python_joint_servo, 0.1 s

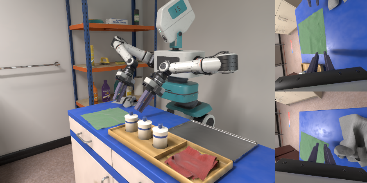R joints 124 33 -124 127 -113 59 11, 482 -107 57, 56 8 -82, -83 2 -56, 22. L joints 105 51 -105 128 -117 62 -9, 488 129 56, 54 -23 -81, -83 2 -56, 23. Torso joints 219. Base. Camera 1115 934 404, -59 -77 -24, -79 61 -1
right.servo_j([2.162, 0.567, -2.157, 2.212, -1.971, 1.030, 0.190])
right.gripper.move(0.022)
left.servo_j([1.833, 0.891, -1.840, 2.237, -2.042, 1.075, -0.156])
left.gripper.move(0.023)
torso.move(0.219)
base.move(0.000, 0.000, 0.000)

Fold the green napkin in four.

right.servo_j([2.196, 0.568, -2.120, 2.086, -1.706, 1.006, -0.029])
right.gripper.move(0.027)
left.servo_j([1.883, 0.821, -1.796, 2.106, -1.803, 1.118, -0.281])
left.gripper.move(0.028)
